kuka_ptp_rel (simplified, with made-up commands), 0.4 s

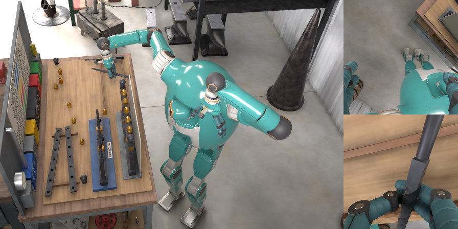R joints -52 51 59 111 -94 100 -64, 36 -592 892, -6 17 -98, -77 -63 -6, 0, tips 0 3 135, 12 0 140, -12 0 140. L joints 133 80 -66 112 -42 113 -15, 276 207 1276, 0 0 -100, 0 -100 0, 126, tips 0 75 145, 12 -74 147, -12 -74 147. Torso joints 473. Base. Camera 1212 689 2446, -55 -39 -73, -63 78 6

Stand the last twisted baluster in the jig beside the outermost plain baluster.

R: PTP_REL {A1 -2.55, A2 1.82, A3 6.87, A4 0.68, A5 4.81, A6 4.03, A7 1.30}
R: SET_thumb({thumb_x 0.0, thumb_y -14.9, thumb_z 15.6})
R: SET_index({index_x 0.0, index_y 11.3, index_z 10.0})
R: SET_middle({middle_x 0.0, middle_y 11.8, middle_z 10.5})
